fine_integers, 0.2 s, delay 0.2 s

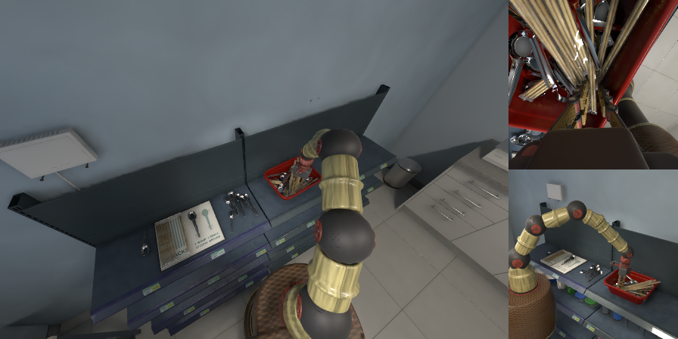R 608 -205 80, -10 10 -99, -76 -65 1, 20. Base. Camera 58 173 957, 65 -13 -75, -20 -98 0
60820,-20504,7982,-28032,12812,2154,2028,0,0,0

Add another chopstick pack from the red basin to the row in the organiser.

60781,-20538,7926,-28026,12816,2164,37,-4,-17,-1
